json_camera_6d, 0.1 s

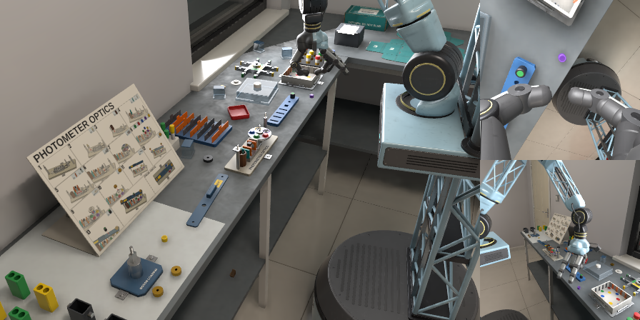R 273 -325 1812, 8 81 58, 100 -7 -3, 19, tips 0 -22 158, 30 124 157, 0 20 160, -30 124 157. Base. Camera 888, -1 -82 -58
{"arm": {"position": [0.273, -0.325, 1.812], "rotation": [-0.020, -0.577, 0.816, 0.997, -0.074, -0.028], "gripper": 0.019, "thumb": [0.000, -0.022, 0.158], "index": [0.030, 0.124, 0.157], "middle": [0.000, 0.020, 0.160], "ring": [-0.030, 0.124, 0.157]}, "base": [0.000, 0.000, 0.000]}

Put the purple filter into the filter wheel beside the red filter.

{"arm": {"position": [0.282, -0.309, 1.841], "rotation": [0.000, -0.579, 0.816, 0.997, -0.068, -0.048], "gripper": 0.020, "thumb": [0.000, -0.023, 0.158], "index": [0.030, 0.124, 0.157], "middle": [0.000, 0.021, 0.160], "ring": [-0.030, 0.124, 0.157]}, "base": [0.000, 0.000, -0.001]}
